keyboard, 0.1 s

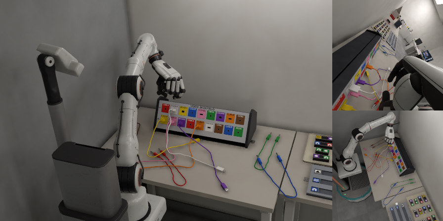R -49 949 1776, -12 96 -24, 86 -2 -52, 17, tips 24 40 154, 25 93 156, 9 62 106, -14 57 94, -30 56 85. Base. Camera 1178, -3 50 87, 100 7 0

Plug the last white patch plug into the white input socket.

> d13 f8 s19 i1 e6 l2 x1
